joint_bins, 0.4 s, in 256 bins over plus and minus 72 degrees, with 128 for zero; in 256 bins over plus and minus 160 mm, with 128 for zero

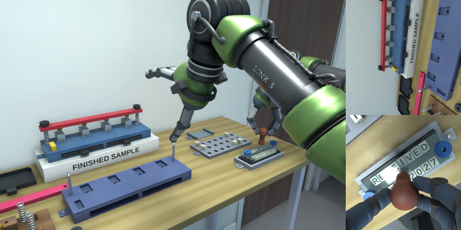R joints 7 12 82 37 -80 111, 571 -218 111, -1 0 -100, -49 -87 1, 21, tips 0 -19 144, 12 19 146, -12 19 147. L joints 0 -9 130 0 -105 0, 519 220 290, 83 0 -55, -55 0 -83, 126, tips 0 75 145, 12 -74 147, -12 -74 147. Torso joints 842. Base. Camera 42 534 471, 77 -54 -34, -57 -82 2

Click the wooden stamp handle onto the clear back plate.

128 128 125 127 131 127 13 128 128 128 128 128 128 128 128 128 128 128 128 128 128 128 255 128 128 128 128 128 128 128 128 128 128 128 128 128
